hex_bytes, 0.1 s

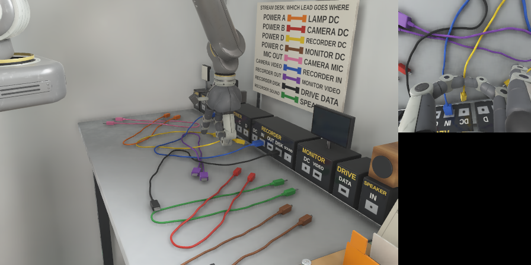R 70 374 959, -1 100 2, -23 -2 97, 0, tips 0 -11 158, 30 108 170, 0 7 159, -30 108 170. Base. Camera 1267, 0 34 94, 100 0 0

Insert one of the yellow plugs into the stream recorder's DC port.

8957E97E9800800800FFF800800800800800800800800800800800800800800800
